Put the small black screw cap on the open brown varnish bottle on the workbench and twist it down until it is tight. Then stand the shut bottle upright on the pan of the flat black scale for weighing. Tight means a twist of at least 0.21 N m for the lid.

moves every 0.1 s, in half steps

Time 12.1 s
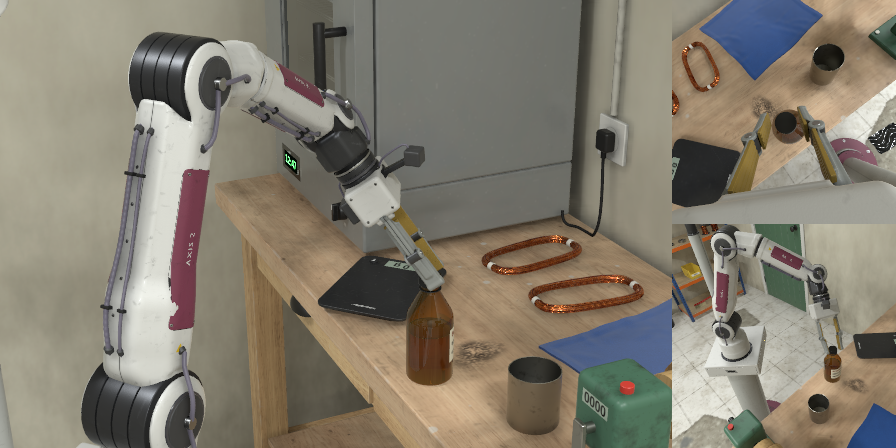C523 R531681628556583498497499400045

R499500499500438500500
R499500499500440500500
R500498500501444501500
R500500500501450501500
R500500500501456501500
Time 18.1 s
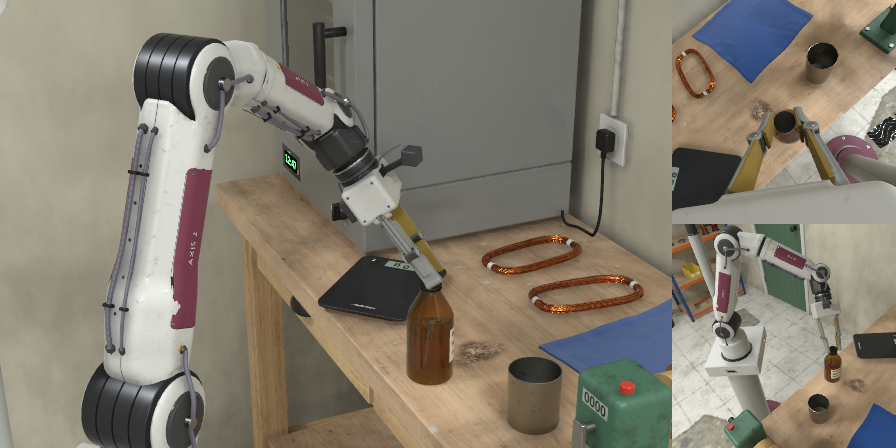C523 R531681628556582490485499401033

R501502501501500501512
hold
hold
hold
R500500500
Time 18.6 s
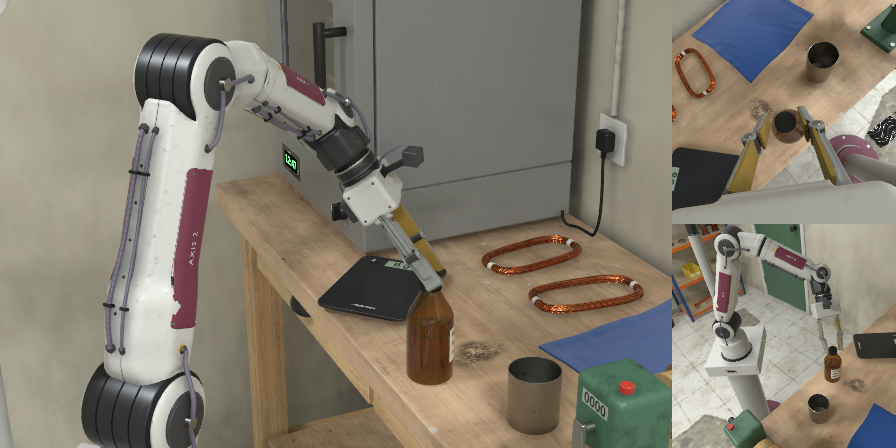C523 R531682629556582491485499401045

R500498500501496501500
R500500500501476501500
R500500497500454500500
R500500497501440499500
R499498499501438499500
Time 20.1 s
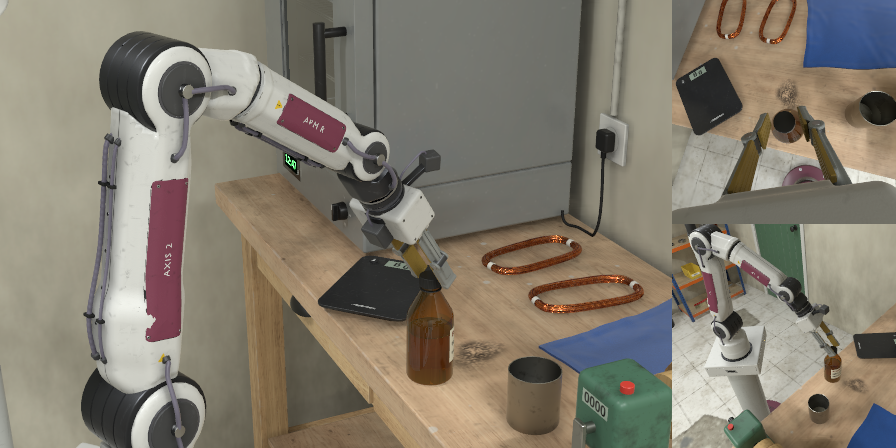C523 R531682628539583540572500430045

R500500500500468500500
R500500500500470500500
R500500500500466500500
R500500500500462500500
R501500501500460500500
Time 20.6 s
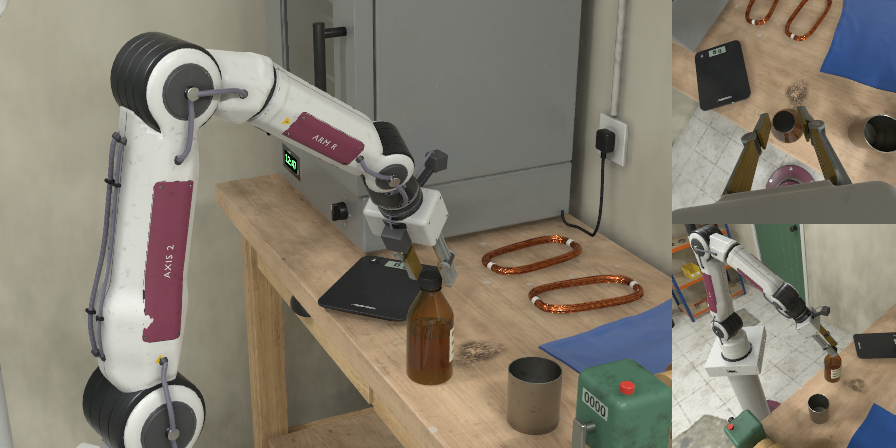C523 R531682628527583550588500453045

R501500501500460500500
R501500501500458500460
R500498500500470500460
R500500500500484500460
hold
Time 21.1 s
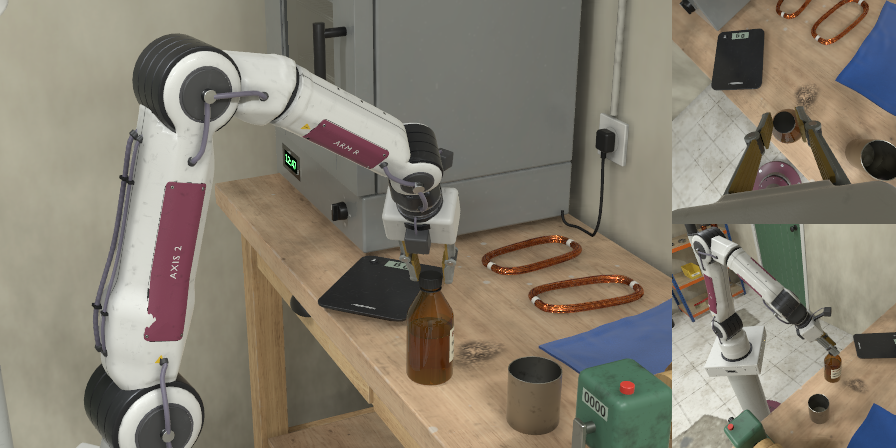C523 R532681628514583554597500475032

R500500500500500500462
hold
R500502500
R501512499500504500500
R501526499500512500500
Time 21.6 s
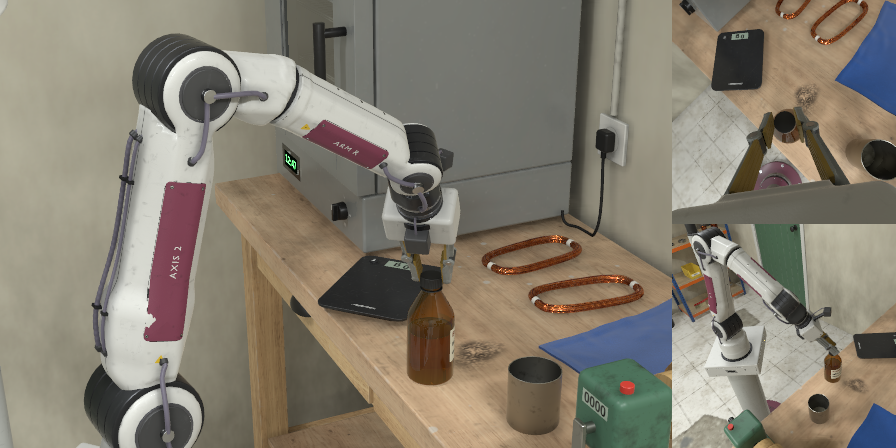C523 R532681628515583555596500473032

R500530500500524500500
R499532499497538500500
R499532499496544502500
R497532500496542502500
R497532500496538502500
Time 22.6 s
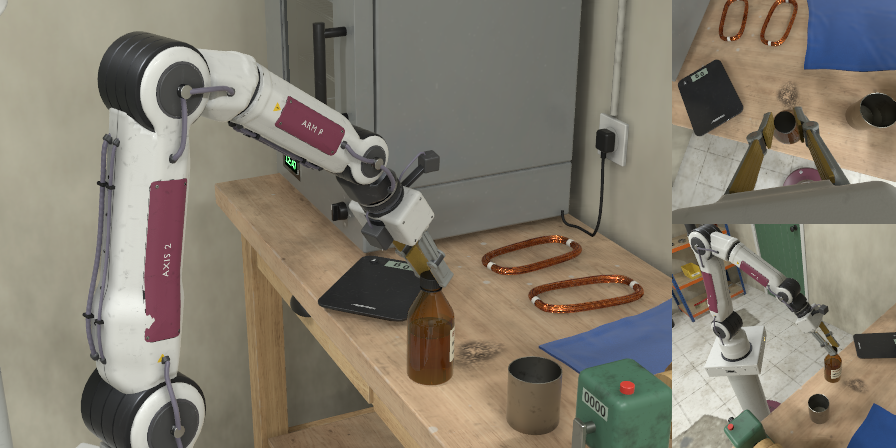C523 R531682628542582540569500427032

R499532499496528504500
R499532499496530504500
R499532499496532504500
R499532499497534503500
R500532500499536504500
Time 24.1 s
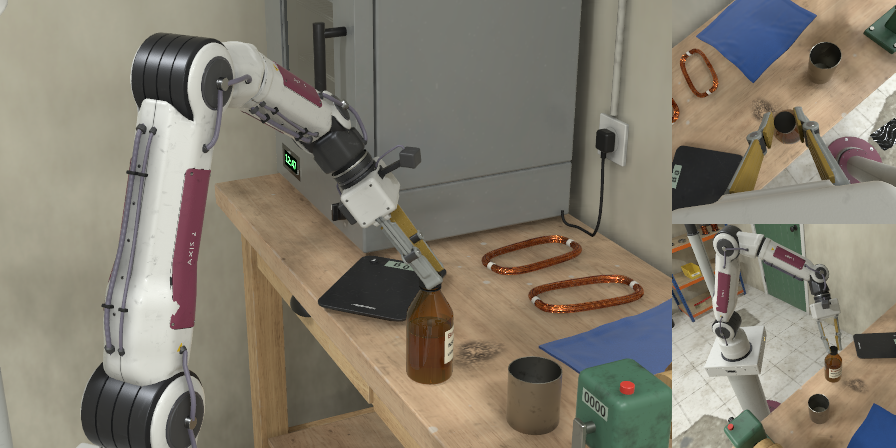C523 R531682629557582492486501401032

hold
R500494497499498504500
R499460504499490504500
R496434523499480501500
R488430549500470500500
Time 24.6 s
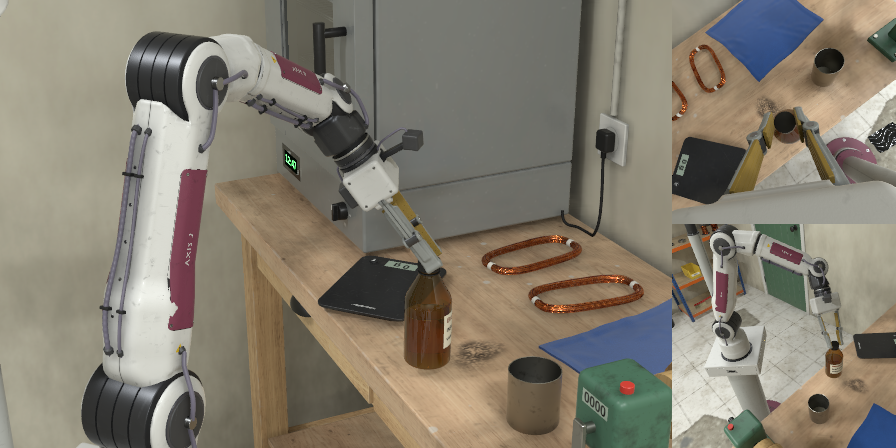C523 R530674632556583497495500400032

R480454576500462500500
R475478596500454500500
R473494608501450499500
R473500608503448500500
R473498605503448500500
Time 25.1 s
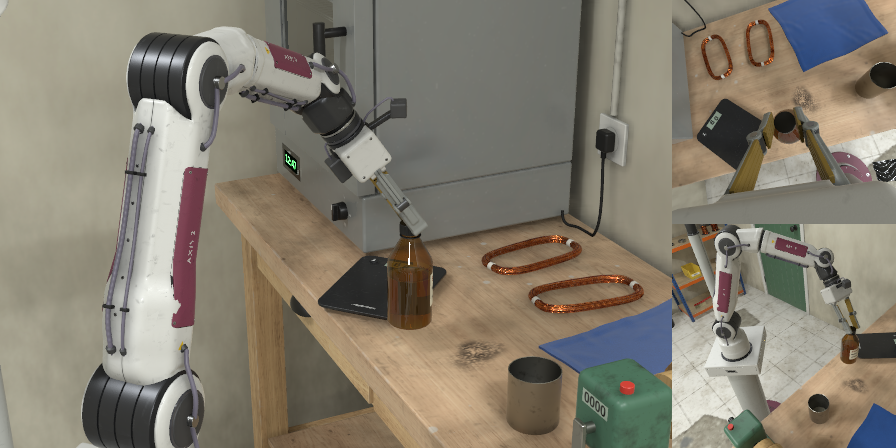C523 R525670655553583518532499405032

R473498605501448501500
R472498609503450500500
R472498612503450500500
R472498609503454500500
R473498605503462500500
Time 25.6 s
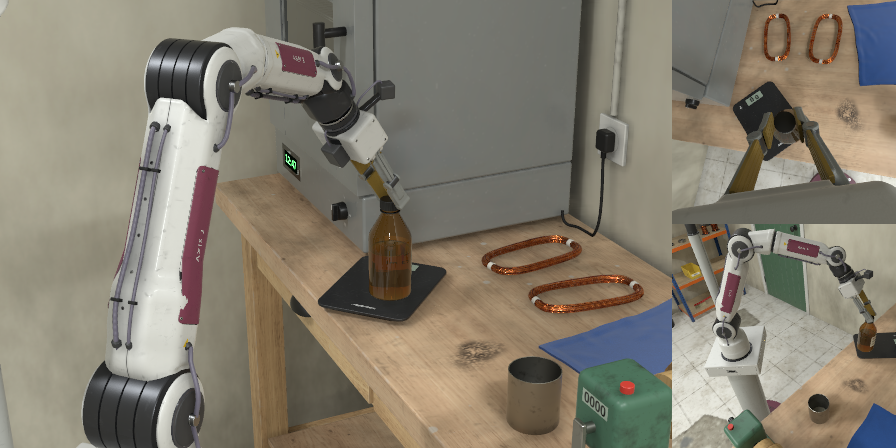C523 R518670681542583537567500425032

R476504592501474499500
R481508575501486499500
R487514550
R492518527501498501500
R495514512
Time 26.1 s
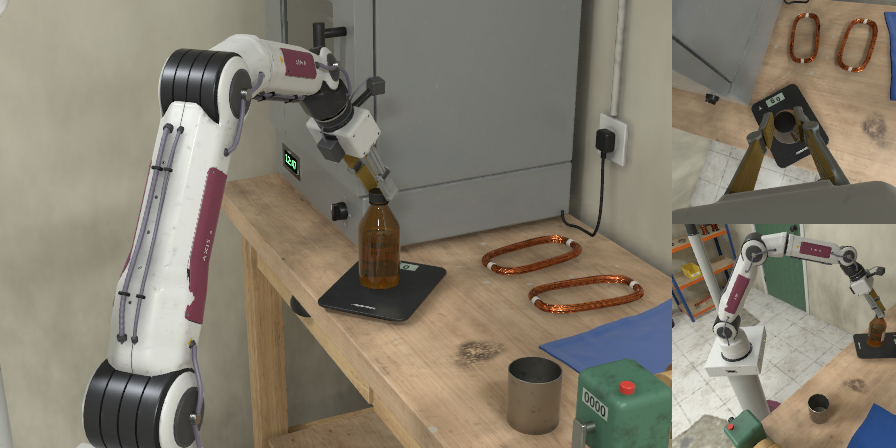C523 R515674694538583541573500432032

hold
hold
hold
R500506500
R500514500
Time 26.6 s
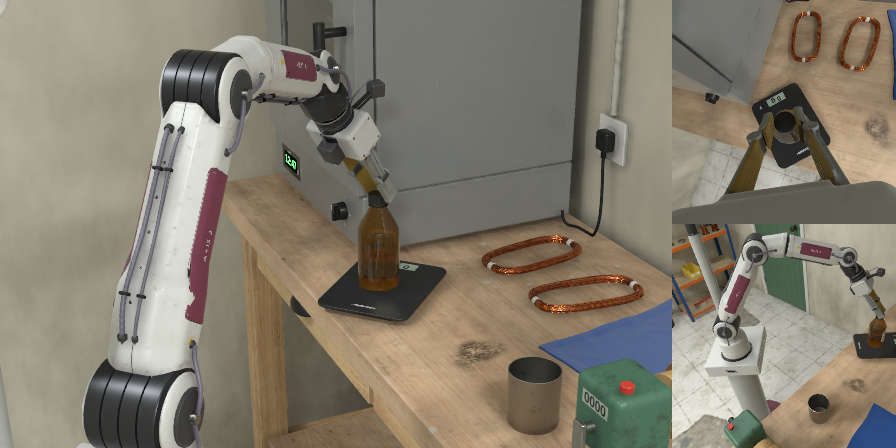C523 R515675695538583541573500432032

R500518500
R500516500500500500527
R500510500
hold
hold
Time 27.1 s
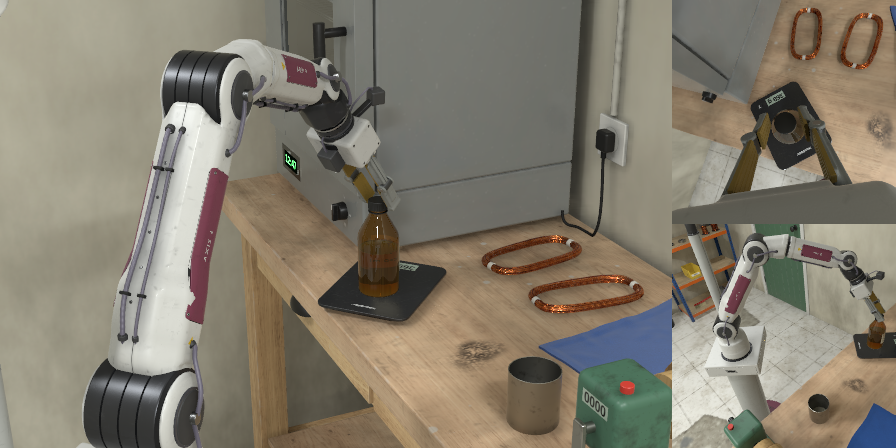C523 R515678695538583541573500432057

hold
hold
hold
hold
R488486486
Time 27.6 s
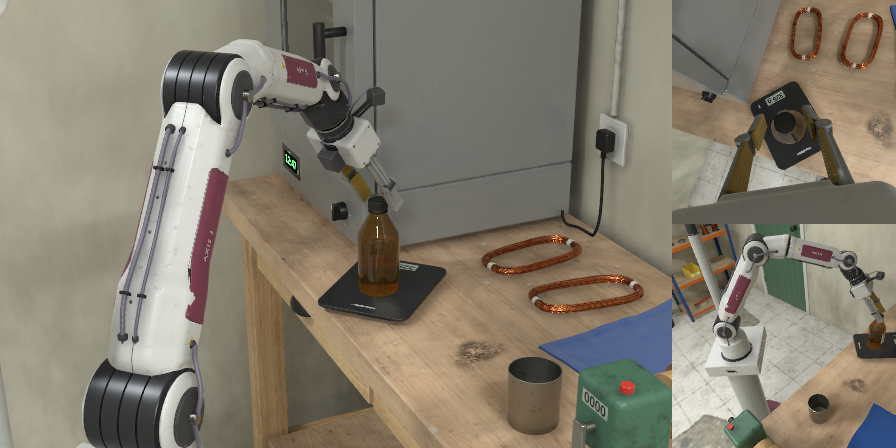C523 R515678694538583541573500432059

R476472473
R462454458
R455448451500500500500
R451442447
R451444447
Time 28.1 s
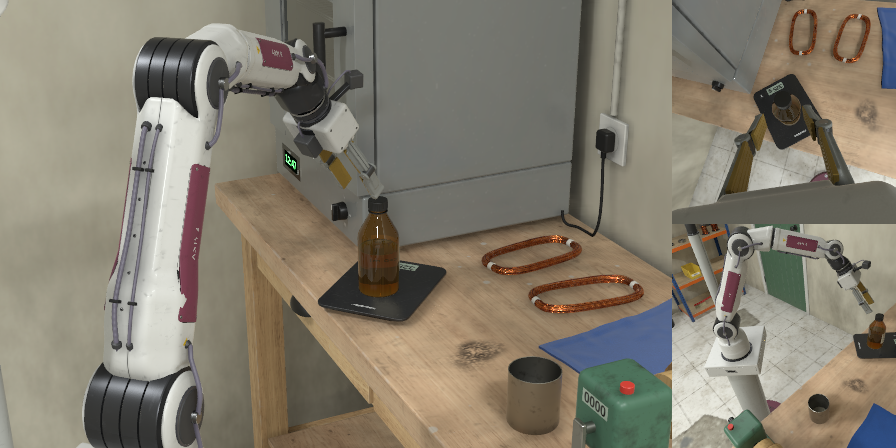C523 R505666684538582542573500432059

R459454455
R468466466
R482482481
hold
hold
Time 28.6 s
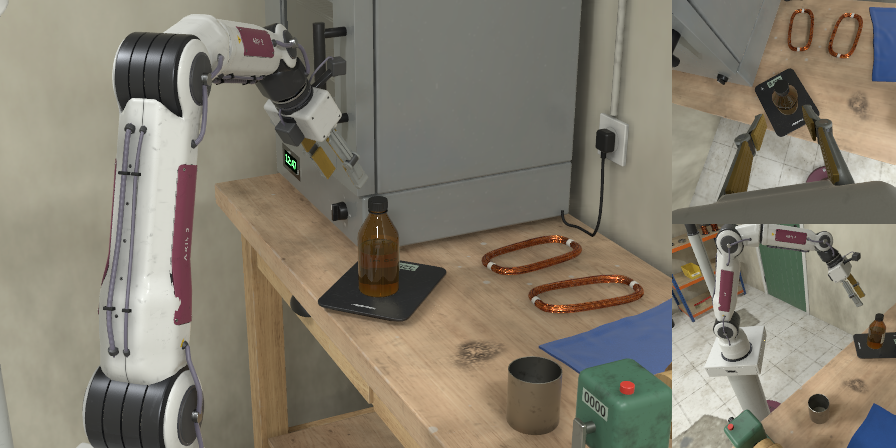C523 R499660678538583541573500432059

hold
hold
hold
hold
hold
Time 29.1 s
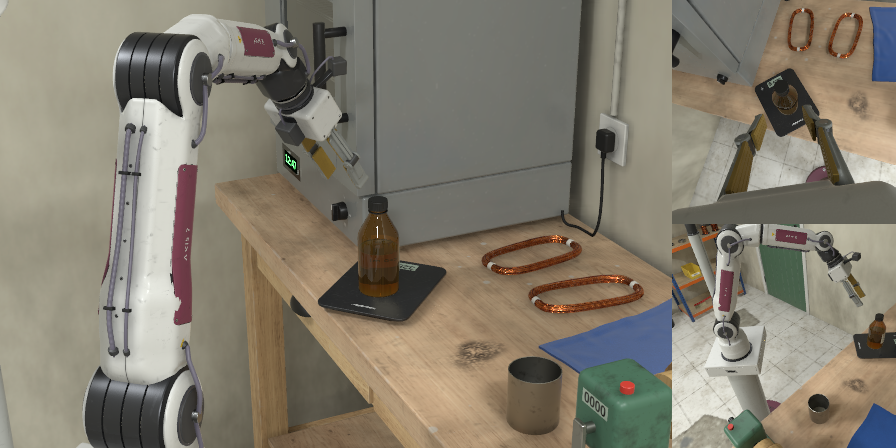C523 R499660678538583541573500432059

hold
hold
hold
hold
hold
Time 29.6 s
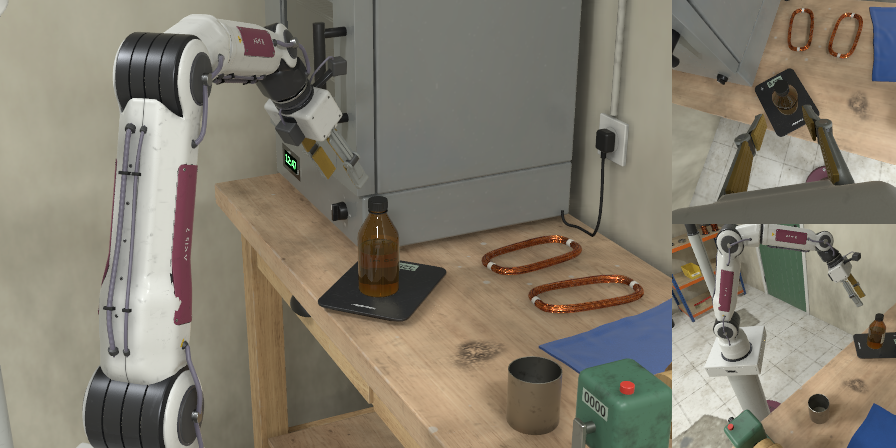C523 R499660678538583541573500432059

done
